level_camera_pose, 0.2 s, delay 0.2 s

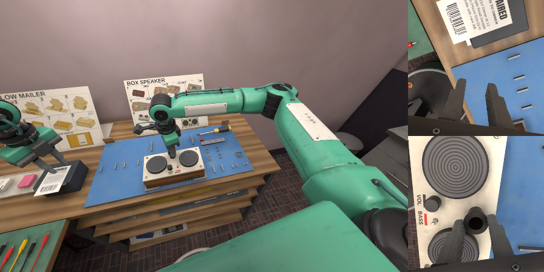R -133 457 382, -1 100 1, -48 -1 88, 30. L -477 393 266, 1 100 0, 28 0 96, 27. Base. Camera 575, 0 70 72, 100 0 0
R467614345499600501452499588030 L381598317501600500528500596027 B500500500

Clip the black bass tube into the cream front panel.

R467617345499600501452499588000 L381598317500600500528500596027
